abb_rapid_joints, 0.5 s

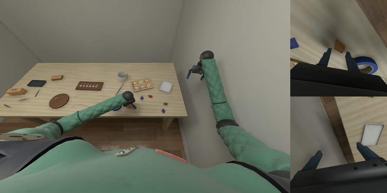R joints 33 25 -17 91 34 -116 17, 825 -343 218, 0 0 -100, 0 100 0, 110. L joints 17 42 -50 116 24 -92 90, 581 231 28, 21 16 -97, -60 80 0, 46. Torso joints 886. Camera 135 10 835, 57 8 -82, 14 -99 0
T_ROB_R: MoveAbsJ [33.0,25.2,-16.8,91.5,33.6,-115.7,17.5], vmax, fine, tool0;
T_ROB_R: g_MoveTo 110.0;
T_ROB_L: MoveAbsJ [16.8,42.5,-49.8,116.4,24.1,-92.1,90.3], vmax, fine, tool0;
T_ROB_L: g_MoveTo 45.5;
Set_torso [886.4];

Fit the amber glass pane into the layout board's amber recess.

T_ROB_L: MoveAbsJ [16.4,42.2,-50.1,115.3,23.5,-91.0,90.1], vmax, fine, tool0;
